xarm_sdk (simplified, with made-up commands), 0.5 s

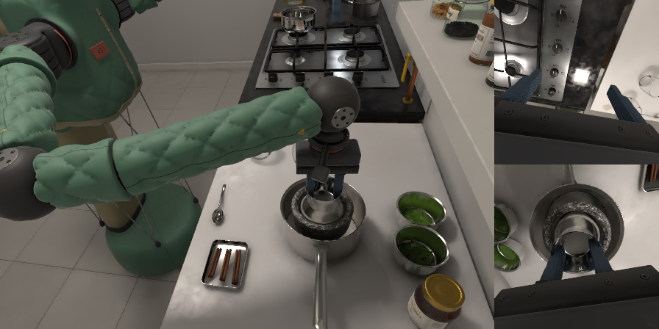R 880 -497 1015, 0 0 -100, -100 -9 0, 40. L 904 98 1177, 0 0 -100, 0 -100 0, 110. Camera 857 -945 1507, -20 71 -67, 98 18 -11
right.set_servo_cartesian([880.5, -497.1, 1015.0, 179.8, -0.1, -84.8])
right.set_gripper_position(308)
left.set_servo_cartesian([903.6, 98.5, 1177.0, -179.8, 0.1, 0.0])
left.set_gripper_position(850)

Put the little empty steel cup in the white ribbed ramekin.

right.set_servo_cartesian([880.4, -496.9, 963.6, 179.8, -0.1, -84.8])
right.set_gripper_position(350)
left.set_servo_cartesian([903.7, 98.2, 1177.0, -179.8, 0.1, 0.0])
